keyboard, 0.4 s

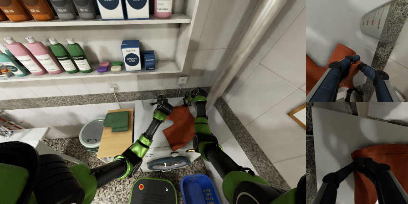R 300 721 611, -4 100 8, 38 9 -92, 0, tips 0 -7 145, 12 6 145, -12 6 146. L 65 644 536, 3 90 44, -16 -43 89, 0, tips 0 1 144, 12 -1 147, -12 -6 147. Base. Head 5 48. Camera 1666, 0 75 67, 100 0 0

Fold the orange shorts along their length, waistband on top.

R> d7 r24 s16 i4 j2 L> d1 r18 s18 i1 q2 j1
